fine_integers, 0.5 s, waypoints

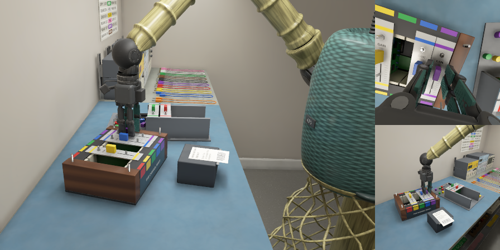R 779 -30 117, 0 0 -100, -34 -94 0, 30. Base. Camera 708 902 511, -11 -92 -38, -99 10 4
77853,-2979,11701,30930,-5382,-29,2965,0,0,0

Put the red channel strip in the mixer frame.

77583,-3476,15530,31014,-4685,-132,3040,4,0,0
